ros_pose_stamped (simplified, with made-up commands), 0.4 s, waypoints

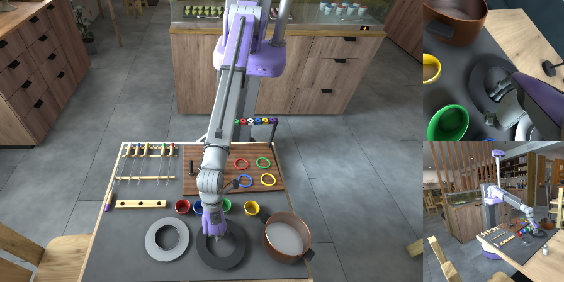R 819 23 37, -31 -15 -94, 84 42 -35, 32, tips 15 24 122, 23 71 123, 6 71 123, -9 31 78, -18 33 70. Base. Camera 1182 55 841, -68 -11 -72, -19 98 3
pose: {position: {x: 0.8191, y: 0.0225, z: 0.0366}, orientation: {x: -0.517, y: -0.837, z: 0.150, w: 0.095}}
gripper: {position: 0.0320}
thumb: {thumb_x: 0.0150, thumb_y: 0.0241, thumb_z: 0.1221}
index: {index_x: 0.0235, index_y: 0.0711, index_z: 0.1227}
middle: {middle_x: 0.0061, middle_y: 0.0712, middle_z: 0.1229}
ring: {ring_x: -0.0087, ring_y: 0.0313, ring_z: 0.0785}
little: {little_x: -0.0184, little_y: 0.0325, little_z: 0.0705}
base: {forward: 0.0000, left: 0.0000, turn_left: 0.000}

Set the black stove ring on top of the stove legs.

pose: {position: {x: 0.8096, y: 0.0187, z: 0.0306}, orientation: {x: -0.519, y: -0.837, z: 0.148, w: 0.094}}
gripper: {position: 0.0327}
thumb: {thumb_x: 0.0149, thumb_y: 0.0237, thumb_z: 0.1215}
index: {index_x: 0.0235, index_y: 0.0710, index_z: 0.1227}
middle: {middle_x: 0.0061, middle_y: 0.0714, middle_z: 0.1230}
ring: {ring_x: -0.0085, ring_y: 0.0313, ring_z: 0.0785}
little: {little_x: -0.0180, little_y: 0.0328, little_z: 0.0710}
base: {forward: -0.0003, left: 0.0006, turn_left: 0.000}
